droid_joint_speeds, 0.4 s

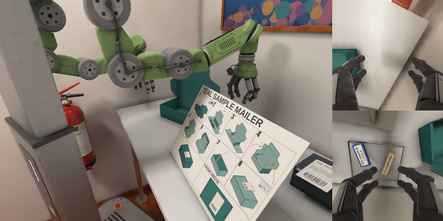R joints 29 7 69 33 56 -142 -42, 513 -430 182, -1 1 -100, 36 93 1, 45, tips 18 -30 147, 18 31 146, -18 31 146, -18 -31 146. L joints -9 -21 77 54 54 -141 -33, 481 131 140, 2 0 -100, 12 99 0, 103, tips 18 60 147, 18 -59 147, -18 -60 147, -18 59 147. Torso joints 732. Base. Camera -257 -682 490, 68 60 -42, 64 -77 -7

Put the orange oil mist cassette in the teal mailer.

[0.28, 0.97, -1.05, -0.27, -0.42, 0.61, -0.48, 0.64, 0.000, 0.000, 0.000, 0.000, 0.000, 0.000, 0.000, 0.000, 0.000, 0.000, 0.000, 0.000, 0.00, 0.00, 0.00, 0.00, 0.00, 0.00, 0.00, 0.18, 0.000, 0.000, 0.000, 0.000, 0.000, 0.000, 0.000, 0.000, 0.000, 0.000, 0.000, 0.000, 0.000, 0.000, 0.000, 0.000]
